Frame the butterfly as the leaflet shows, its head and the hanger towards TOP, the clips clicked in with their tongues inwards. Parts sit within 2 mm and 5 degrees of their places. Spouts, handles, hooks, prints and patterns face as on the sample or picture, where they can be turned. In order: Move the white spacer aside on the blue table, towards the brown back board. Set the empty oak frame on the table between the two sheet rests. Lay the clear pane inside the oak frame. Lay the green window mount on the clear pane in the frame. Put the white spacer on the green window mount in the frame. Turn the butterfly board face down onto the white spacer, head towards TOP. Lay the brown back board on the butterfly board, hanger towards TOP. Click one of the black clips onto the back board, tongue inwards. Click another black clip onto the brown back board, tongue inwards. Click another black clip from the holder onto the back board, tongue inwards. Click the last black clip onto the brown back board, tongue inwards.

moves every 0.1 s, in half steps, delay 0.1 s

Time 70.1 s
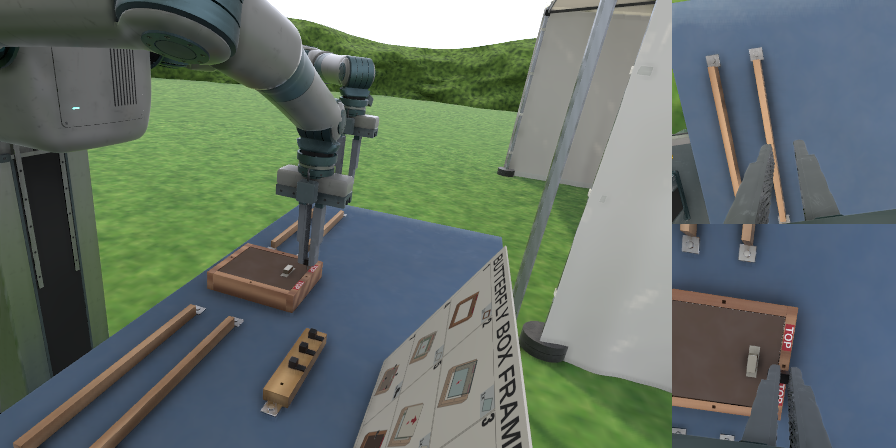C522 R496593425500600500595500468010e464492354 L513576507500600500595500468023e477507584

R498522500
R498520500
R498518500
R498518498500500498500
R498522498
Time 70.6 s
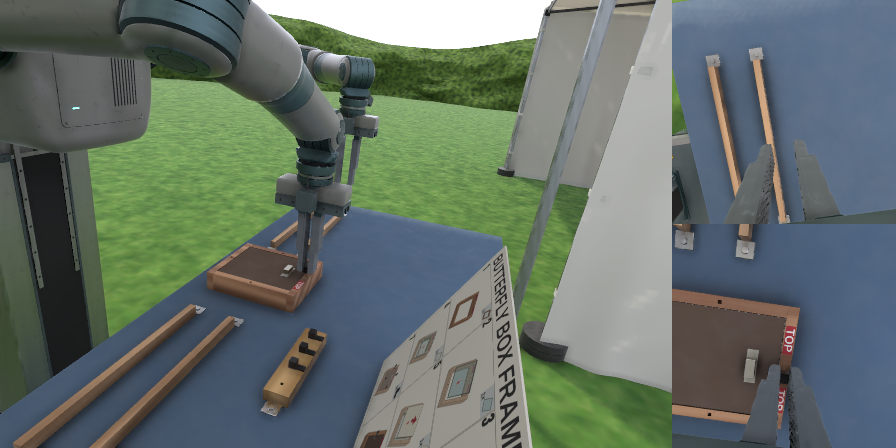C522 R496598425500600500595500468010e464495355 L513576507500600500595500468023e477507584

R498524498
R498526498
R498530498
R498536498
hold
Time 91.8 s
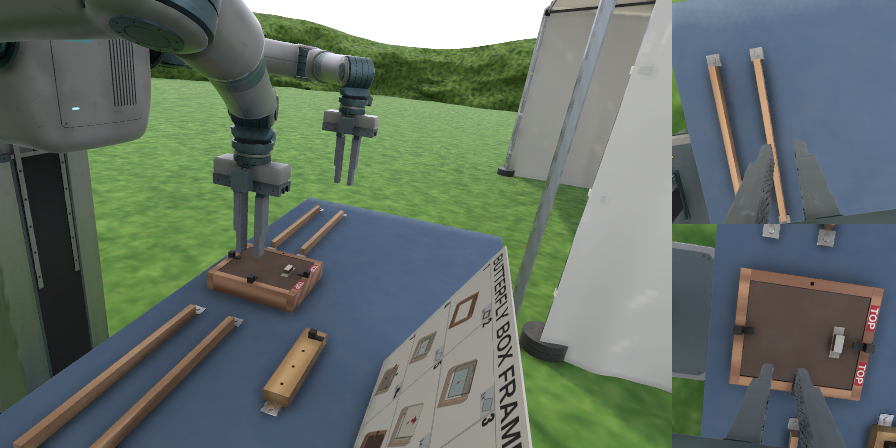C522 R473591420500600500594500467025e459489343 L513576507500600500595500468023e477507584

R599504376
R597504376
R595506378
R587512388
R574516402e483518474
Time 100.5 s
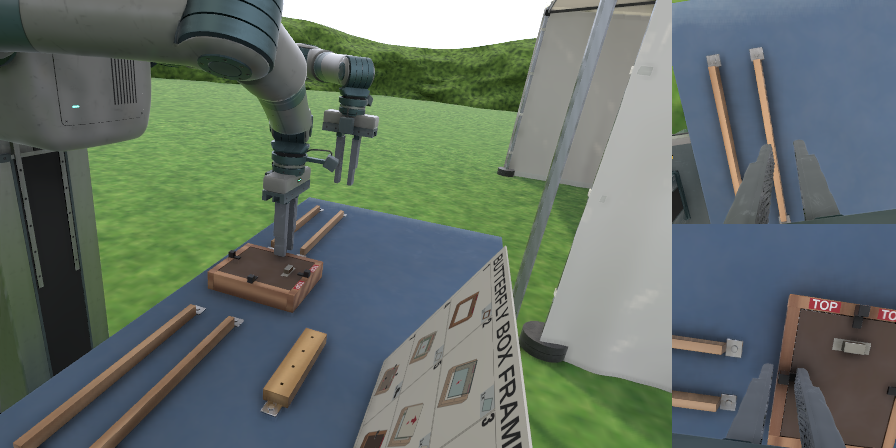C522 R482600449500600500468500405025e470495373 L513576507500600500595500468023e477506584

R494398486
R485380460e477416449
R474380429e466412425
R464392405
R462410399
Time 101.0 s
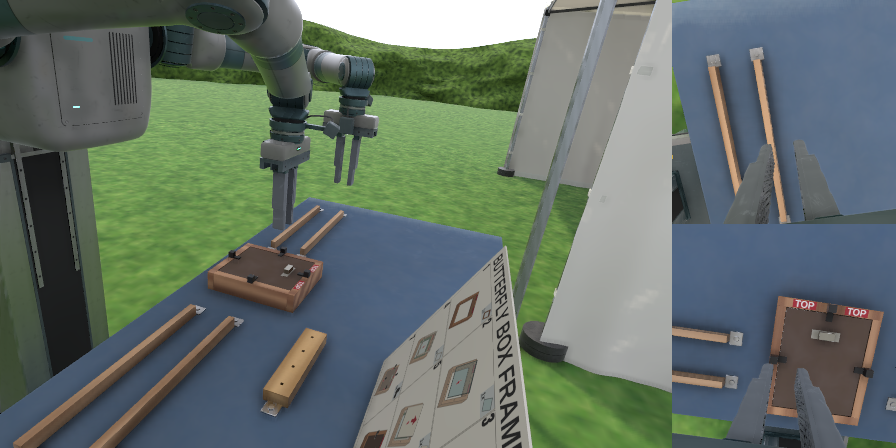C522 R480579442501600500468500405025e465478362 L513576507500600500595500468023e477507584

R466432415
R475454437
R485474464
hold
hold
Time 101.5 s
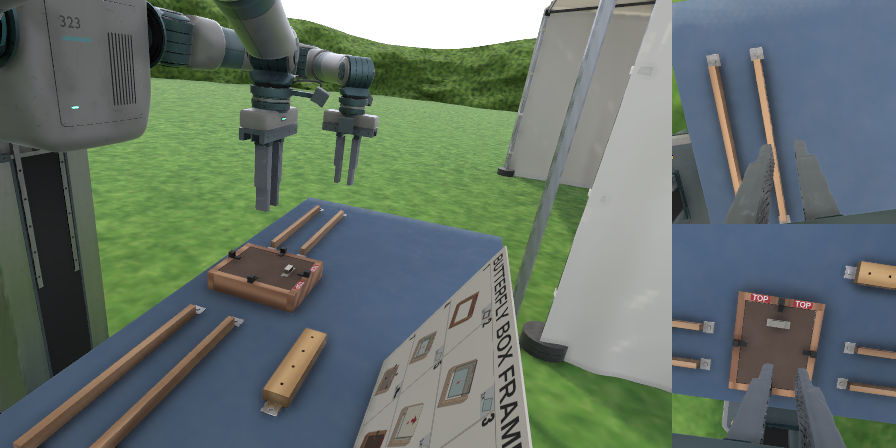C522 R475568428500600500468500405025e458472349 L513576507500600500595500468023e477507584

R498498498500500500500
hold
hold
hold
hold
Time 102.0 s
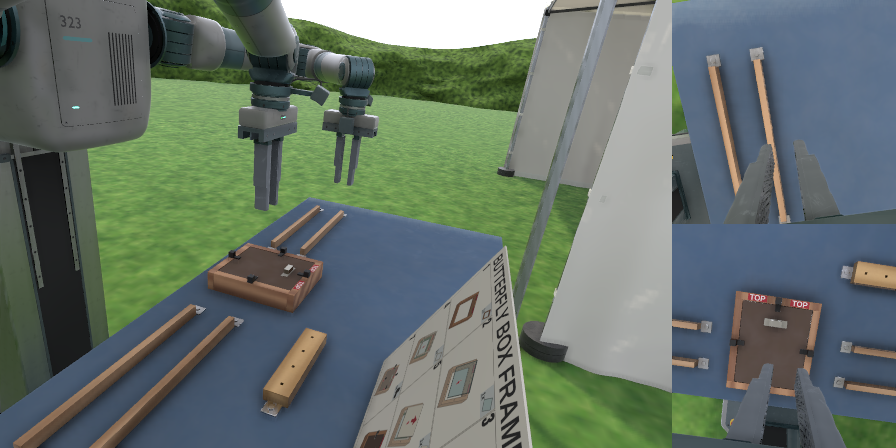C522 R475567427500600500468500405025e458472349 L513576507500600500595500468023e477507584

hold
hold
hold
hold
hold
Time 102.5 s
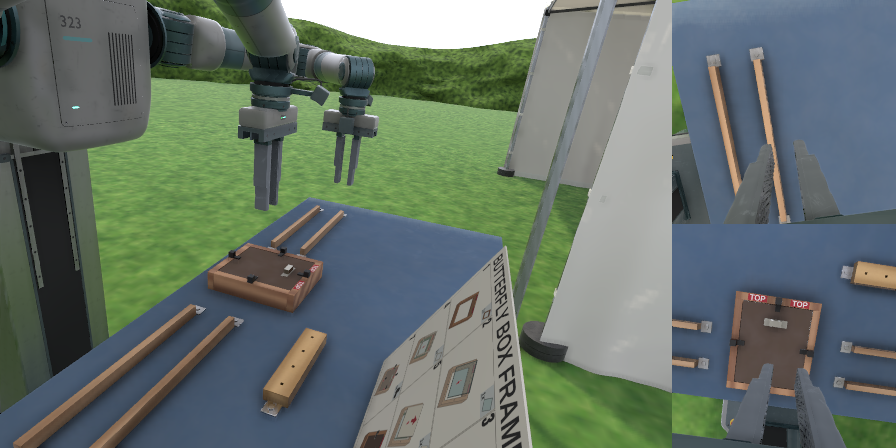C522 R475567427500600500468500405025e458472349 L513576507500600500595500468023e477507584

done
